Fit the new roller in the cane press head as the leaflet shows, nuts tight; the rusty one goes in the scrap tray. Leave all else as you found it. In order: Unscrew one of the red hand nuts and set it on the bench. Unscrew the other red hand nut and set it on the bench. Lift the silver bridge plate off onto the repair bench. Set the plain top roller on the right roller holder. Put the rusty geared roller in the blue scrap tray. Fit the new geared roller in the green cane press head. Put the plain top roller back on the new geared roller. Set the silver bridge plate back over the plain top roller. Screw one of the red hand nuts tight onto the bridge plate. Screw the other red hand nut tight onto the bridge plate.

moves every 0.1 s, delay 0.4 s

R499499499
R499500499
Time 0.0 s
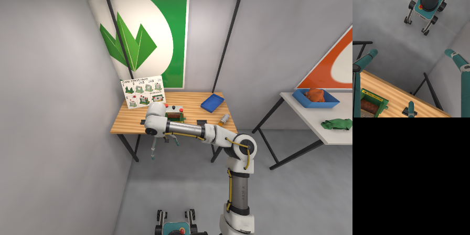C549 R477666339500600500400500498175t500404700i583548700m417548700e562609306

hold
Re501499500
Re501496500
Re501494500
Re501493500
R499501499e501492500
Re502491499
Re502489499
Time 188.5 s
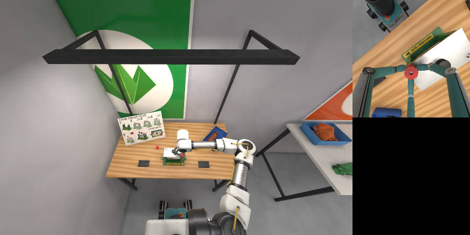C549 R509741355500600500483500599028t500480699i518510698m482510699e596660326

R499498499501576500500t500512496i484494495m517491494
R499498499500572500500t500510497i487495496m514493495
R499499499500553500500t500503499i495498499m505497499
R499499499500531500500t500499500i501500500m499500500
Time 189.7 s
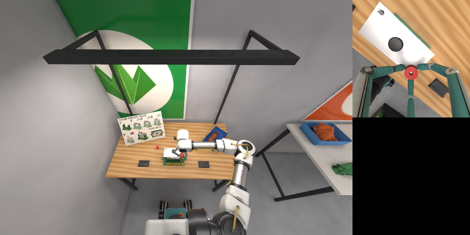C549 R509740355500600500598500519036t500476699i521512699m478512699e596661326

R499498499500443500500
R499498499500431500500
R499499499500426500500e502496499
R499499499500425500500
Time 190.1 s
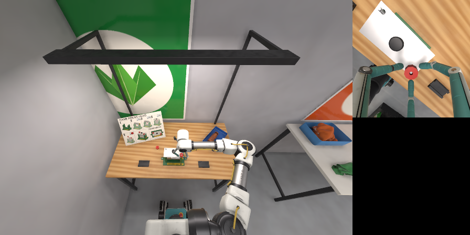C549 R509740355500600500595500531044t500472699i525514699m475514699e596660326

R499499499500425500500
R499499498500425500500
R499499499500425500500e502497499
R499499499500424500500
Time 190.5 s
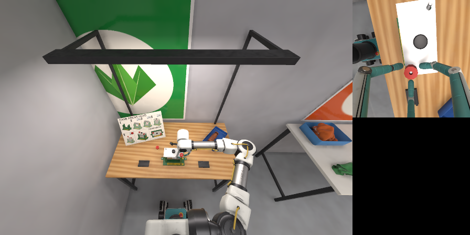C549 R510740355500600500544500590044t500471699i525514699m475514699e596659326

R499499499500424500500
R498499499500424500500e502498499
R499499499500425500500
R499499499500425500500
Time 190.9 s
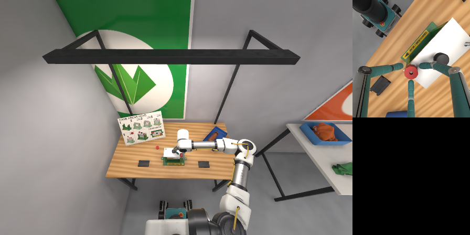C549 R510740355500600500462500592044t500471699i525514699m475514699e596658326

R499499499500425500500e502497499
R499499499500424500500
R499499499500424500500
R499499498500424500500e502497499
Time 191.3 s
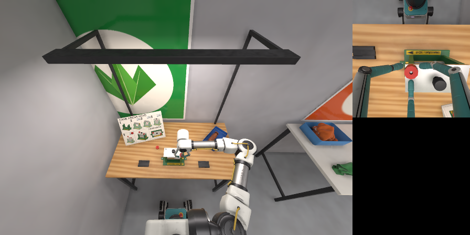C549 R510740355500600500405500532044t500471699i525514699m475514699e596658326

R499499498500425500500
R499499499501425500500
R498498499501425500500
R499499499500425500500e502497499
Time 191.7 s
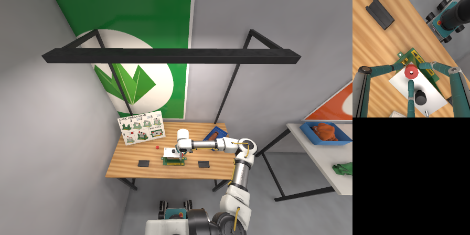C549 R510739355500600499414500449044t500471699i525514699m475514699e596656326

R499499499500424500500
R499499499500424500500
R499499499500424500500
R499499499500425500500e501497500
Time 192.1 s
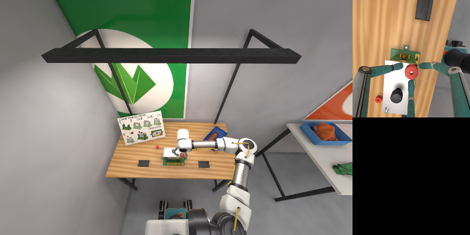C549 R509739355500600500481500402044t500471699i525514699m475514699e596656326

R499499499500437500500t500505500i496498500m505498500
R498498499500458500500t500511500i491495500m509495500
Rt500511500i491495500m510495500
Rt500503499i497498499m504498499
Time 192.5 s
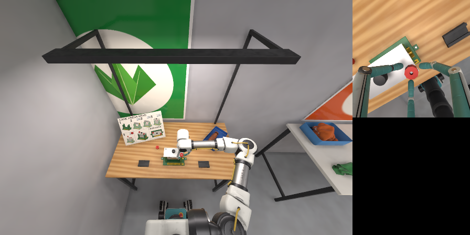C549 R510740355500600500562500421044t500471699i525514699m475514699e596656326

Rt500509496i487492495m514493495
Rt500518493i477486490m524487490
Rt500521492i473484488m528485488
hold
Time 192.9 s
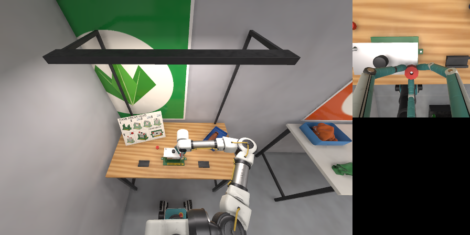C549 R509740355500600500586500449030t500480700i519511699m481511700e595655327

R500499499501503500500
R500499499501521500500i473485489
R500499499501542500500t500519494
R500499499500558500500
R500499499500565500500e502500499
R499499499500567500500
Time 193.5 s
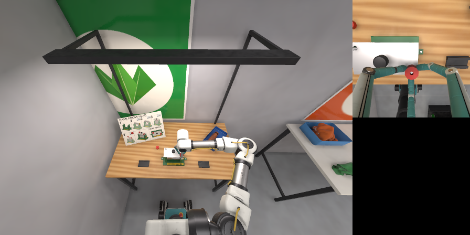C549 R509740355500600500585500447027t500482698i518510698m482510699e596655326

R499499498500568500500
R499499498500568500500i472486489
R499499498500568500500
R499499498500568499500e500501500
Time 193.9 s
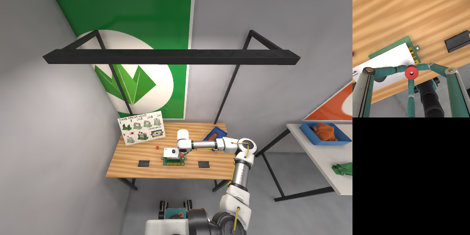C549 R510740355500600500539500408027t500481698i518510698m482510699e596656326

R499499498500568499500
R498499498500568499500
R498499499501568500500
R498499499501568500500e502501499
